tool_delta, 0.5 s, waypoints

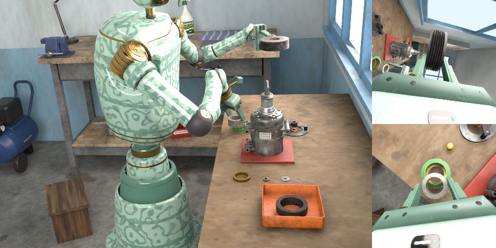R 151 721 1712, 37 87 33, 66 0 -75, 64. L 324 483 1954, 24 -3 -97, -1 -100 3, 39. Base. Camera 797, -3 40 92, 100 7 0

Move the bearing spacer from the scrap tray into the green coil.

R526505528501500501488 L499503500497500500490 B500500500
